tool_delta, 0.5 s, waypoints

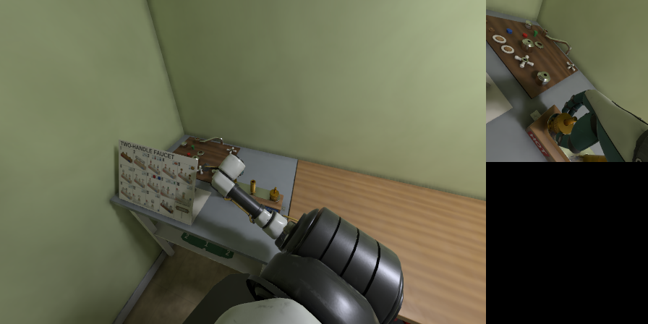R -50 586 514, -1 100 0, 3 0 100, 37, tips 15 20 124, 24 72 125, 6 73 125, -9 41 57, -22 42 51. Base. Head -48 42. Camera 689, 0 67 74, 100 0 0

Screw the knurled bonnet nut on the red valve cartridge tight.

R498501501500499415510t501496500i500506500m500504500r499500505l500498506 B500500500 E501500
